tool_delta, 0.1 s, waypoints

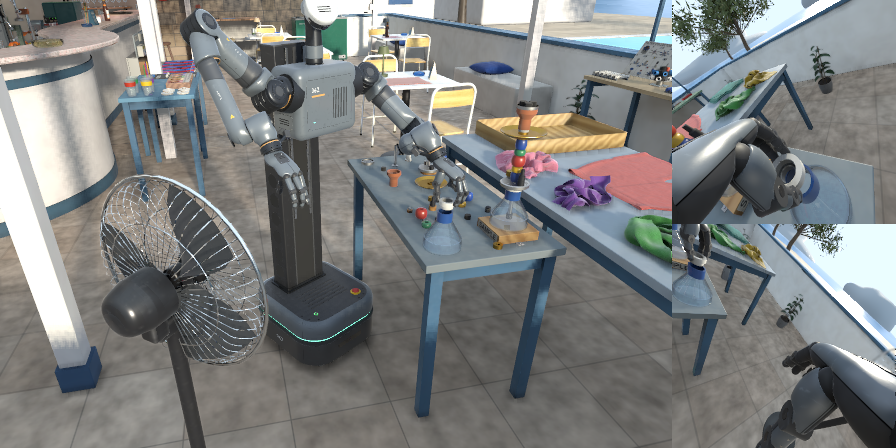R -140 559 1292, 0 100 0, 68 0 -73, 96, tips 17 -13 122, 29 106 123, 6 107 125, -18 107 121. L 350 622 1388, -7 99 -12, -86 0 51, 43, tips 18 -17 124, 26 -77 125, 6 -76 124, -14 -43 56. Base. Camera 1492, -1 45 89, 100 1 0

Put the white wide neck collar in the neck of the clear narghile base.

R500500499 L502500520500500499486t505457485i498523494m500522493r500500500 B500500500
